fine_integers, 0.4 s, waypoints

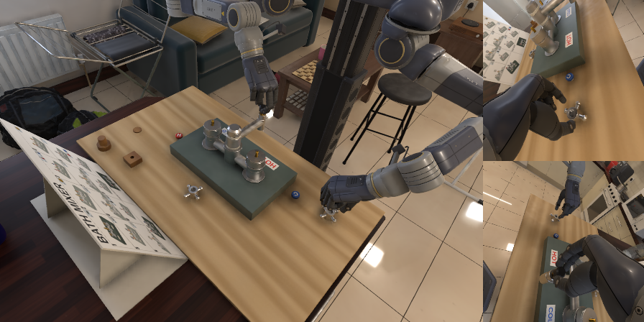R 352 0 190, -3 2 -100, 33 94 1, 14, tips 16 31 124, 24 60 125, 6 61 125, -10 43 56, -22 42 51. L 402 307 69, 1 -2 -100, -37 93 -2, 21, tips 15 -21 125, 16 -72 126, 6 -43 74, -10 -40 66, -21 -39 60. Base. Camera 938 414 713, -53 -43 -73, -68 72 7
35190,-27,18986,-5272,-30682,-230,1440,1562,3129,12433,2379,6024,12542,594,6114,12509,-994,4319,5577,-2173,4161,5059,40208,30676,6925,-5863,30772,-328,2125,1497,-2145,12456,1556,-7228,12571,614,-4313,7441,-963,-4008,6624,-2131,-3920,5951,0,0,0

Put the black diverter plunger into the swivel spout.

35190,-59,17684,-5277,-30695,-221,37,1595,4334,12044,2221,5336,12275,578,5550,12267,-1005,4345,5559,-2135,4162,5056,40219,30686,6918,-5862,30772,-321,2148,1511,-2121,12458,1547,-7251,12573,610,-4314,7452,-965,-4011,6640,-2070,-3925,5949,1,-3,-3
